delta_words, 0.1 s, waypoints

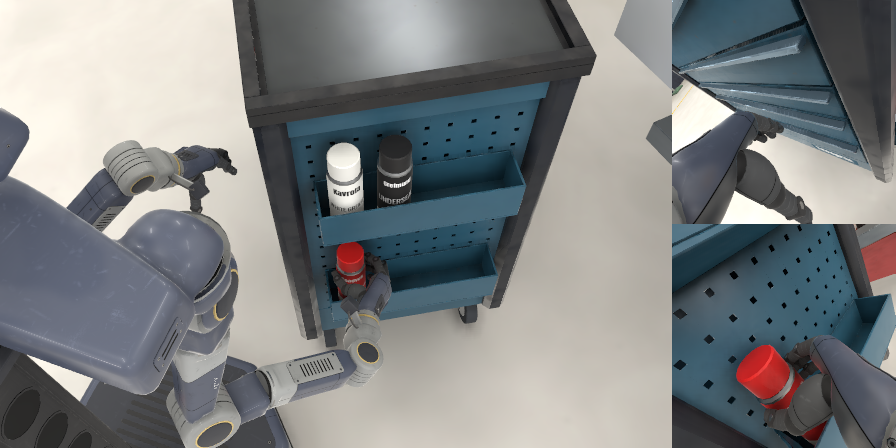R -30 1197 675, -51 34 79, 84 0 55, 53, tips 15 13 125, 20 80 125, 3 81 125, -13 80 121, -28 76 109. L -286 1023 748, 6 100 2, -48 4 -88, 96, tips 15 12 123, 21 -106 124, 4 -106 125, -13 -107 122, -28 -104 102. Camera 1717, -4 84 55, 100 5 0

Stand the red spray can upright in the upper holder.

R up 58 near 1 tipaway 0 close 14t502531493i500483497m501489498r501496499l500499500 L left 1 up 1 tipaway 0
